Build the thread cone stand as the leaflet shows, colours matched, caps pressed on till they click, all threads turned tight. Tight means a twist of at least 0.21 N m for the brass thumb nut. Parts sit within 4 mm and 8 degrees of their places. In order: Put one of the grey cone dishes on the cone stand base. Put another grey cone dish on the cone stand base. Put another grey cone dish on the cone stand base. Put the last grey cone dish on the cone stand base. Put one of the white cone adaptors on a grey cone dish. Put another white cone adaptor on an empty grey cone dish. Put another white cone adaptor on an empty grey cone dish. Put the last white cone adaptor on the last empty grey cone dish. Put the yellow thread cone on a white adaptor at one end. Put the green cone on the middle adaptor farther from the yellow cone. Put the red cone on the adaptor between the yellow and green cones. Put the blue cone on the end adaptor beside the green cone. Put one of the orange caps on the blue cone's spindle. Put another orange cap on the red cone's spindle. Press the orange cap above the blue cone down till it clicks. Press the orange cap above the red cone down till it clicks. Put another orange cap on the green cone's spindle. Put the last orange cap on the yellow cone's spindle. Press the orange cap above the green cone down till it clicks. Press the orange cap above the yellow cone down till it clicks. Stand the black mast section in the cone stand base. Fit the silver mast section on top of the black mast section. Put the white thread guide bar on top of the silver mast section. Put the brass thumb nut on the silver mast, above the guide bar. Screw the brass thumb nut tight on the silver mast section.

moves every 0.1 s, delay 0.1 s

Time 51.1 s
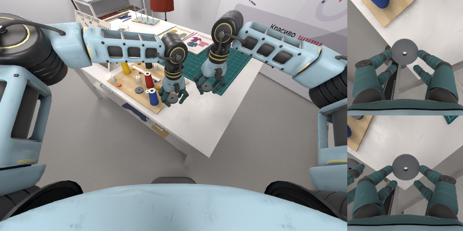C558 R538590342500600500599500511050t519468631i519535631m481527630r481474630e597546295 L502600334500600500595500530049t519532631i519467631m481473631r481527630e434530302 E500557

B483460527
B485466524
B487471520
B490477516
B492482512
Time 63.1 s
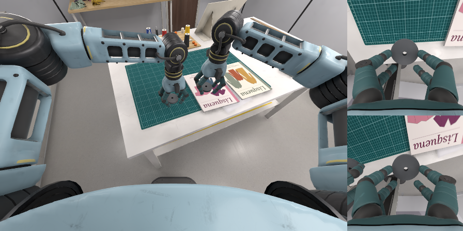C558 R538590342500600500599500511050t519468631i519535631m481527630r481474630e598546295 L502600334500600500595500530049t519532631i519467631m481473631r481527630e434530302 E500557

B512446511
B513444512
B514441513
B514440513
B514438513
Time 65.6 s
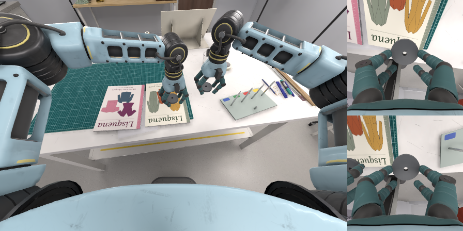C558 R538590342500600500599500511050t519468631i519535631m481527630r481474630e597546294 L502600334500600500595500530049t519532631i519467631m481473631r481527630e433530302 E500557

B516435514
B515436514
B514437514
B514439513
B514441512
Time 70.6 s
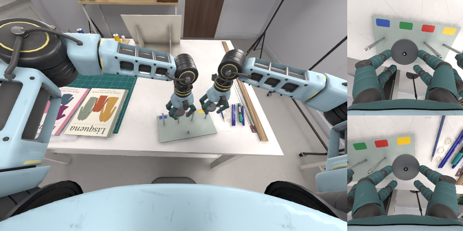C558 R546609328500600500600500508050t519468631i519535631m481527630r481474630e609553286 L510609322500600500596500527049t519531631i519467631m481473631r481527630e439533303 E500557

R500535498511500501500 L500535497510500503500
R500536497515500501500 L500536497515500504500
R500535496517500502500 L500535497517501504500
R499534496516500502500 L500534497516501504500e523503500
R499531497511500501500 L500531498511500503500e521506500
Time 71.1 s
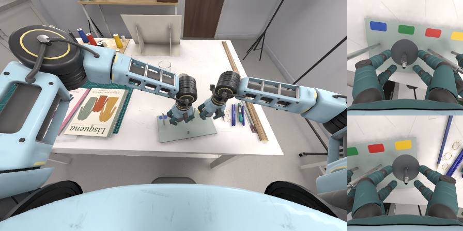C558 R546623328500599515600499508050t519468631i519535631m481527630r481474630e612559282 L510623322496599515596500527049t519531631i519467631m481473631r481527630e444535304 E500557

R499527499t500502500i500495500 L499527498i500505500
R499517499t500501500i500498500 L499518499t500499500i500502500
R499508499t500499500i500501500m500501500r500499500 Lt500501500i500499500m500499500r500501500
Rt500497500i500503500m500504500r500496500 Lt500504500i500497500m500496500r500504500
Rt500496500i500504500m500505500r500495500 Lt500505500i500496500m500495500r500505500
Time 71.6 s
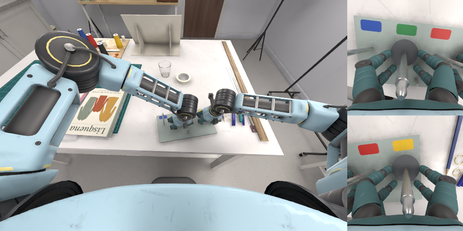C558 R546633328499597524600499507052t519467631i519536631m481528630r481474630e612563280 L510633322493597524596500527051t519532631i519465631m481473631r481527630e449538304 E500557

Li500496500
Ri500499500m500505500r500493500 Lt500502500i500501500m500494500r500506500
Rm500504500 Li500502500
Li500502500r500504501
Lm500498501
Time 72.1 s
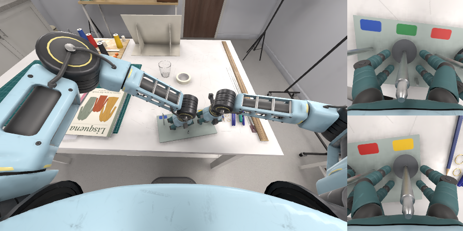C558 R546633328499597524600500507057t519464631i519537631m481534630r481466630e612563280 L510633322493597524596500527056t519536631i519464631m481466631r481534630e449538304 E500557

Rm500502500
Lm500499500r500501500
hold
R499500499
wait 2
R499485499e503490500 L499486499
R499469499499500501500 L499470499498500499500
R499448500493500500500 L498450500492500497500
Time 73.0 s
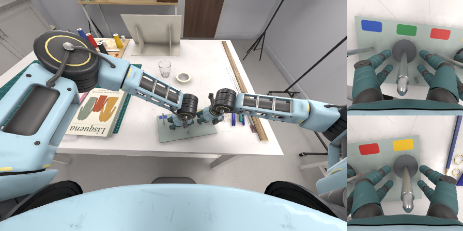C558 R546631328498597524600500507056t519464631i519536631m481536630r481465630e612562280 L510631322493597524596500527056t519536631i519464631m481464631r481536631e449538304 E500557

R499434501485500499500t500499500i500501500m500502500r500498500 L498436501485500496500
R497425502481500498500 L496426501481500495500
R494425503481504499500t500499500 L492427501481504495500t500501500i500499500m500498500r500502500
R488444504486520501500 L475446496487520497500
R484466505492539501500 L456469492493539499500
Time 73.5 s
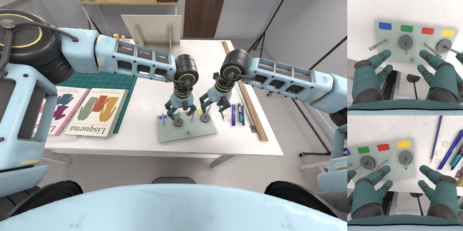C558 R545604329499600505600500505058t519463631i519537631m481538630r481463630e610552284 L508604322499600504597500525057t519537631i519464631m481464631r481537631e438530302 E500557

R479483506497554500500 L439489488497553500500i500499500
R476491507499560500500e480493517 L432498487499558501500e436506481
R475494508500561500500 L430502487500559501500e437508476
R476495508500561500500 L433503487500558501500e439509471
R476495509500562500500 L443502489500550501500
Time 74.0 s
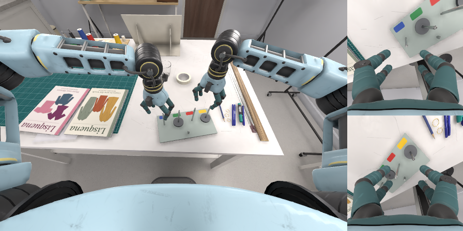C558 R537597332500600500574500433058t519463631i519537631m481538630r481463630e603548291 L484600318501600501588500452058t519537631i519463631m481462631r481538631e415530296 E500557

R477495509500562500500 L456502491499538501500
R477495509500562501500 L473501494499523501500
R477495509501561501500
R477496508501561501500 L496500498500504501500
R477495508500561500500 L500500499
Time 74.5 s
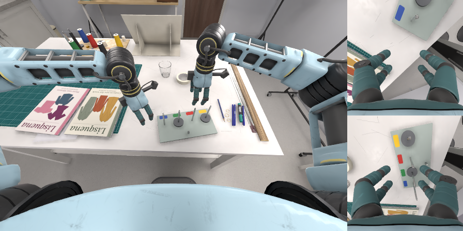C558 R526595337500600500485500401058t519463631i519537631m481538630r481463630e592547298 L470600315500600500559500419058t519537631i519463631m481462631r481538631e399533287 E500557

R477495508500562500500
R477495509500562500500
R477495509501561501500
R478496508501558501500
R481496506500550501500
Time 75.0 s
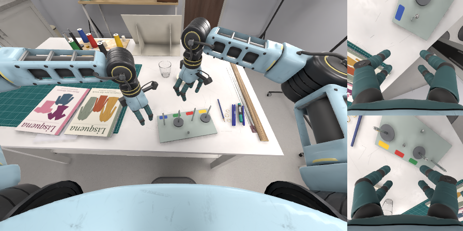C558 R517594340500600500418500443058t519463631i519537631m481538630r481463630e584545301 L470601315500600500559500419058t519537631i519463631m481462631r481538631e399533287 E500557

R486497504500539500500
R492498502500524500500
hold
hold
hold
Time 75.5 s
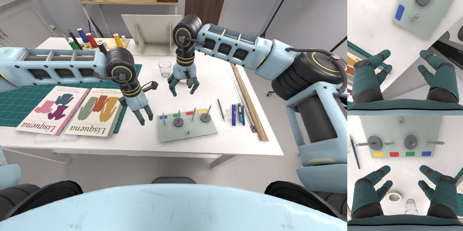C558 R512593342500600500401500484058t519463631i519537631m481538630r481463630e578545303 L470601315500600500559500419058t519537631i519463631m481462631r481538631e400533287 E500557

hold
hold
hold
L501499499
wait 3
B499503499
B498506498
B496510497
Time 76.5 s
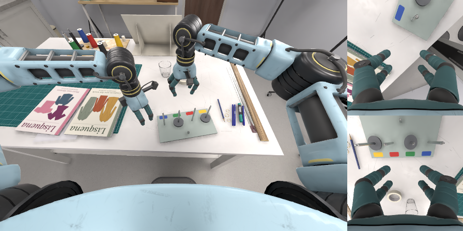C558 R512593342500600500401500484058t519463631i519537631m481538630r481463630e577545303 L470600315500600500559500419058t519537631i519463631m481462631r481538631e399533287 E500557

B495513496
B494516495
R499499499 B493519494
L500500499 B492522493
B491525491
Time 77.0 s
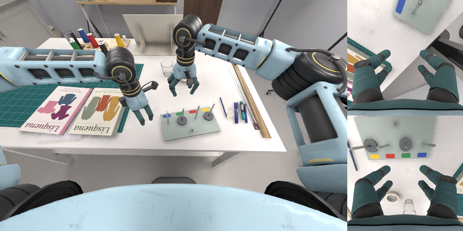C558 R512593342500600500401500484058t519463631i519537631m481538630r481463630e577545303 L470600315500600500559500419058t519537631i519463631m481462631r481538631e399533287 E500557

B490528490
B488531490
B487534489
B486537488
B486540487
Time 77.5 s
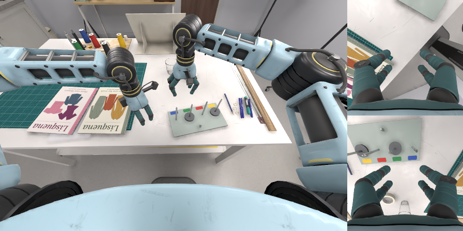C558 R512593342500600500401500484058t519463631i519537631m481538630r481463630e576545302 L470600315500600500559500419058t519537631i519463631m481462631r481538631e397533286 E500557

B485543486
B484545485
B483548485
B482550484
B481553483
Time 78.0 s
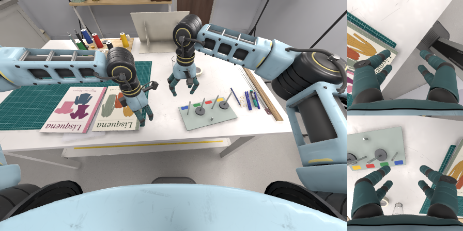C558 R512593342500600500401500484058t519463631i519537631m481538630r481463630e577545303 L470600315500600500559500419058t519537631i519463631m481462631r481538631e399533287 E500557

B480555482
B479557482
B479558481
B479560480
B478563479
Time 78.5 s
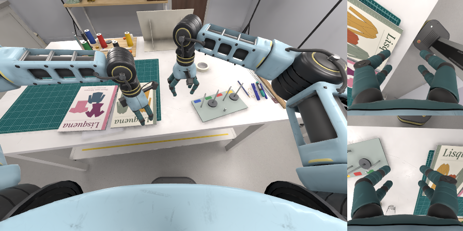C558 R512593342500600500401500484058t519463631i519537631m481538630r481463630e575545301 L470600315500600500559500419058t519537631i519463631m481462631r481538631e397533287 E500557

B477565479
B476566479
B476567479
B476568478
B476569477
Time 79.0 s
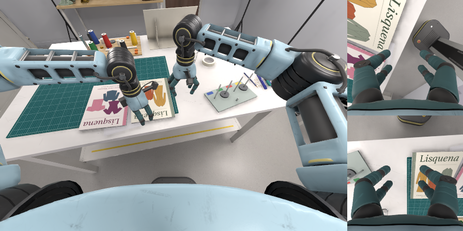C558 R512593342500600500401500484058t519463631i519537631m481538630r481463630e578545303 L470600315500600500559500419058t519537631i519463631m481462631r481538631e400533287 E500557

B475570477
B475571477
B475572476
B474573476
B474573476
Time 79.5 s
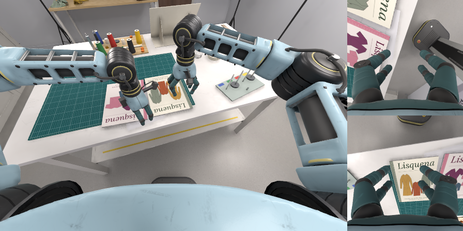C558 R512593342500600500401500484058t519463631i519537631m481538630r481463630e574545301 L470600315500600500559500419058t519537631i519463631m481462631r481538631e396533286 E500557

B474573477
B474573476
B474573476
B475573476
B475573477
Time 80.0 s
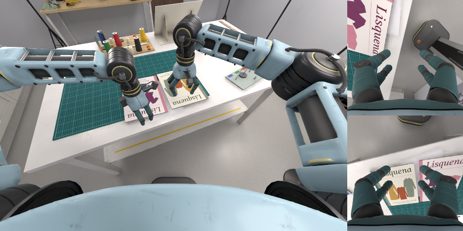C558 R512593343500600500401500484058t519463631i519537631m481538630r481463630e574545301 L470600315500600500559500419058t519537631i519463631m481462631r481538631e396533287 E500557

B475572477
B474572477
B475571477
B475570477
B476568477
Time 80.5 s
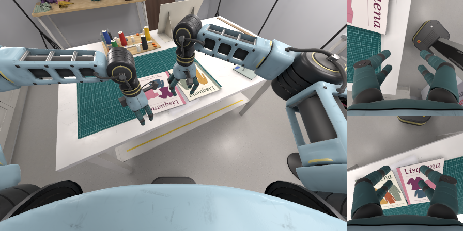C558 R512593342500600500401500484058t519463631i519537631m481538630r481463630e578545303 L470600315500600500559500419058t519537631i519463631m481462631r481538631e400533287 E500557

B476567478
B477566479
B477565479
B477564479
B478562480
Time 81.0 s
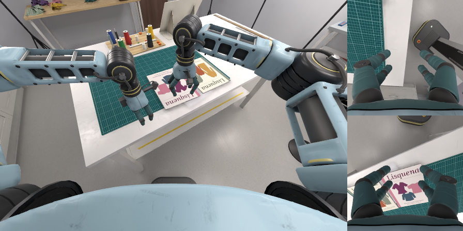C558 R512593343500600500401500484058t519463631i519537631m481538630r481463630e578545303 L470600315500600500559500419058t519537631i519463631m481462631r481538631e400533287 E500557

B479559481
B480557481
B480555482
B481554483
B481551484
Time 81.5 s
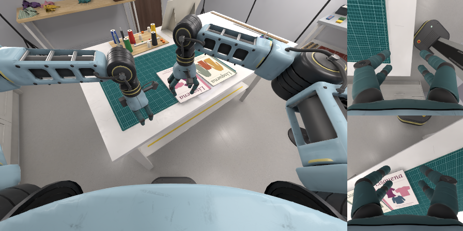C558 R512593343500600500401500484058t519463631i519537631m481538630r481463630e578545303 L470601315500600500559500419058t519537631i519463631m481462631r481538631e400533287 E500557

B482549484
B483546485
B485543485
B486540486
B486538488
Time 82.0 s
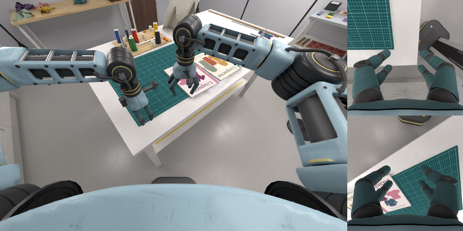C558 R512593343500600500401500484058t519463631i519537631m481538630r481463630e578545303 L470600315500600500559500419058t519537631i519463631m481462631r481538631e400533287 E500557

B487536489
B488533489
B489529490
B490526492
B492523493
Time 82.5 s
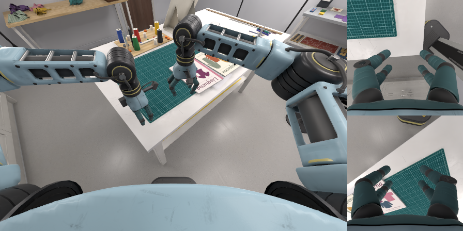C558 R512593343500600500401500484058t519463631i519537631m481538630r481463630e578545303 L470600315500600500559500419058t519537631i519463631m481462631r481538631e400533287 E500557

B493520493
B494517494
B495514496
B496510497
B497507497
